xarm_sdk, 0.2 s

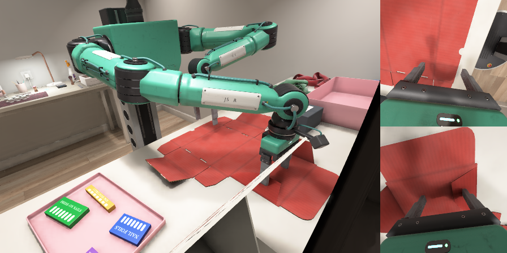R 757 -30 798, 0 -4 -100, -5 -100 4, 95. L 413 46 830, 9 0 -100, -100 4 -9, 94. Base. Camera 940 -463 1184, -69 55 -46, 66 75 -9
right.set_servo_cartesian([756.8, -29.7, 798.0, 177.7, 0.0, -2.8])
right.set_gripper_position(731)
left.set_servo_cartesian([413.1, 45.9, 829.9, -175.0, 0.1, -92.4])
left.set_gripper_position(727)
base.move(0.0, 0.0, 0.0)

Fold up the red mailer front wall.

right.set_servo_cartesian([756.9, -28.6, 789.0, 179.4, 0.1, -2.5])
right.set_gripper_position(725)
left.set_servo_cartesian([414.6, 40.6, 826.2, -175.1, 0.1, -91.9])
left.set_gripper_position(804)
